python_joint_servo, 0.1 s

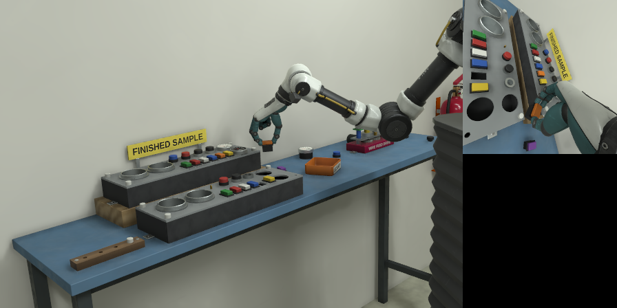R joints 27 21 94 6 -85 3, 544 -405 159, -3 -20 -98, 99 -15 0, 27, tips 15 27 124, 24 69 125, 6 69 125, -10 42 56, -22 42 51. Torso joints 442. Base. Camera 787 1226 535, -7 -97 -24, -99 9 -6
arm.servo_j([0.464, 0.363, 1.647, 0.102, -1.485, 0.050])
arm.gripper.move(0.027)
arm.move_thumb(0.015, 0.027, 0.124)
arm.move_index(0.024, 0.069, 0.125)
arm.move_middle(0.006, 0.069, 0.125)
arm.move_ring(-0.010, 0.042, 0.056)
arm.move_little(-0.022, 0.042, 0.051)
torso.move(0.442)
base.move(0.000, 0.000, 0.000)

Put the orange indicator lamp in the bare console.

arm.servo_j([0.511, 0.223, 1.584, -0.124, -1.510, 0.160])
arm.gripper.move(0.012)
arm.move_thumb(0.017, 0.046, 0.118)
arm.move_index(0.023, 0.058, 0.122)
arm.move_middle(0.006, 0.058, 0.121)
arm.move_ring(-0.011, 0.043, 0.056)
